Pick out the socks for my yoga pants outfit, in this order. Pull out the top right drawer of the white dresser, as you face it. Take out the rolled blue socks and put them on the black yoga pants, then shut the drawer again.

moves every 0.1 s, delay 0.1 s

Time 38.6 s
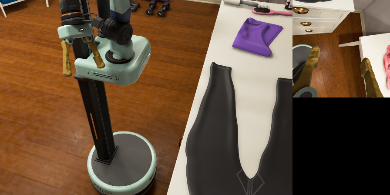C544 R454609394517584448433471431100e477558463

hold
R504505498500498499500
R511512495500496498500
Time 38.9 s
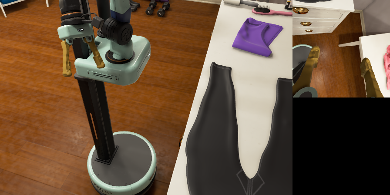C544 R454609394517584448434471431100e477558463

R520522492500493496500
R530531490500490494500
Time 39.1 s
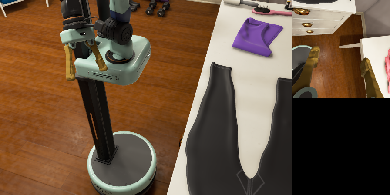C544 R457612393521583449436472429100e476558463

R536535491500489493500
R539536495501488492500
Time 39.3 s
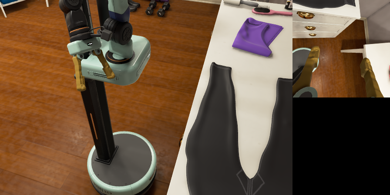C544 R464620390528582451440475424100e474558461

R540537499502489492500
R541537501503490492500
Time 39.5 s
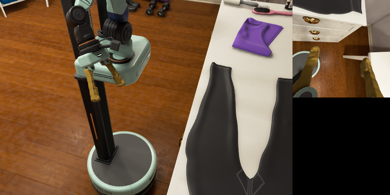C544 R472628389537581455446479419100e472557458

R541536504504490492500
R540535507505491493500
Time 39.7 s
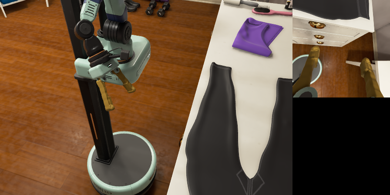C544 R481636389545580460451484414100e470558452

R540536508505492494500
R539536509505492494500
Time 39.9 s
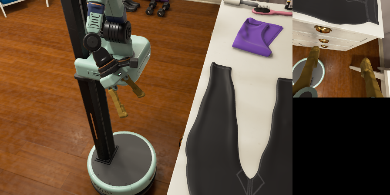C544 R490643390551579466456490411100e469559446

R538537508505493494500
R537538507505494495500
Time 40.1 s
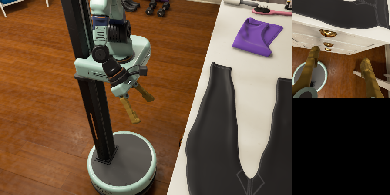C544 R498651392556578472461495408100e469561438

R535540504504495497500
R532541502502497498500
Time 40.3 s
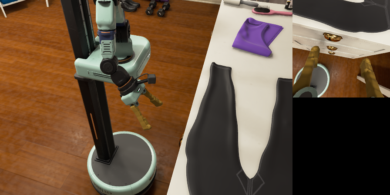C544 R506660393559577477464500407100e471566429

R526536500
R518528498499500500500
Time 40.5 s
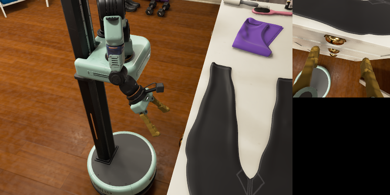C544 R513668393560577479466502406100e475572420

R510517498498500500500
hold
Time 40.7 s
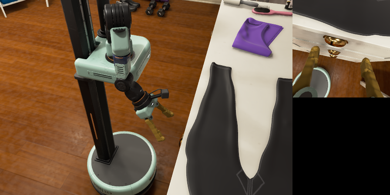C544 R516674393560577479466501406100e478577415

R500501499
hold
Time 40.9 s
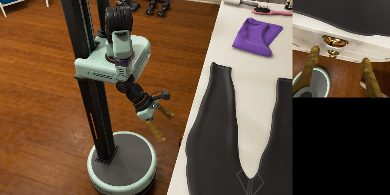C544 R516674393560577478466500406100e479579414

hold
hold
R507505502501500503500
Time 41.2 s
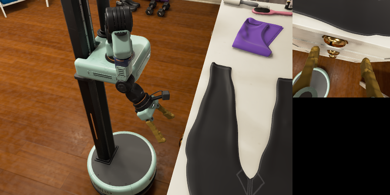C544 R516675392560577478466500406100e479579414

R514511504502499507500
R520518506504499511500
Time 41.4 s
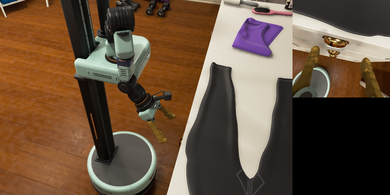C544 R518676393558579479466500406100e481579414

R522521507504500512500
R520520505503500510500
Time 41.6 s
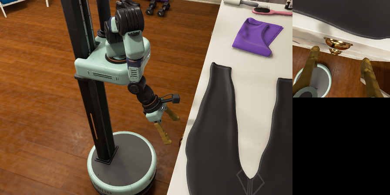C544 R523680394551584482467500406100e487581415

R516518502502499506500
R512517499501500503500
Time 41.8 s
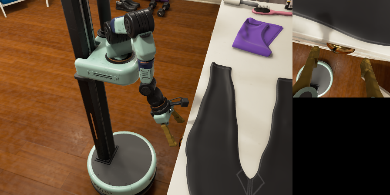C544 R527685395546588484467500406100e493583416

R510516497500500501460
R508511497
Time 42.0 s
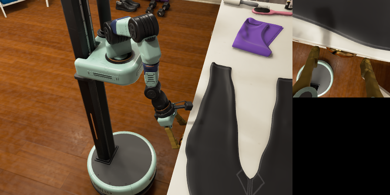C544 R529688395544588485467500406100e496586415

R505506498
hold
